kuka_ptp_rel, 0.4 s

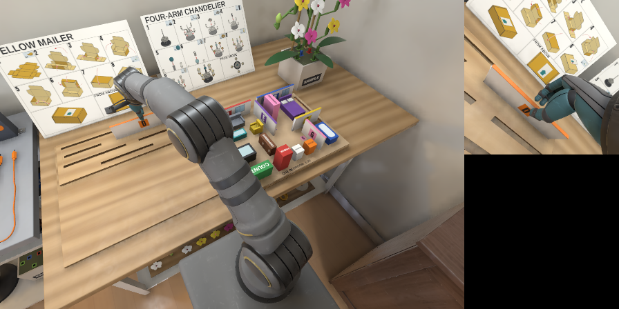R joints -15 41 -3 70 -12 34 22, 650 130 84, 0 0 -100, 100 -1 0, 16, tips 13 24 105, 18 53 106, 4 53 105. Torso joints 450. Base. Camera 5 124 613, 53 -29 -80, -48 -88 0

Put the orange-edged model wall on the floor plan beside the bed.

PTP_REL {A1 -0.23, A2 0.75, A3 -0.27, A4 0.55, A5 -0.18, A6 -1.26, A7 0.46}
GRIP(0.5)
SET_thumb({thumb_x 0.1, thumb_y 6.1, thumb_z -0.7})
SET_index({index_x 0.0, index_y -6.7, index_z -0.8})
SET_middle({middle_x 0.0, middle_y -6.7, middle_z -0.4})
